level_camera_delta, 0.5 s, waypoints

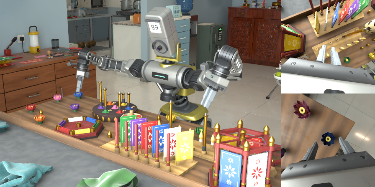R -374 614 2179, -21 98 0, 0 0 100, 70. L 252 459 1397, -39 91 -10, -26 0 97, 17. Base. Camera 680, 0 29 96, 100 1 0

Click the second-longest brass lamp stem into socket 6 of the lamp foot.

R500500500500500500500 L508507488499500500500 B500500500
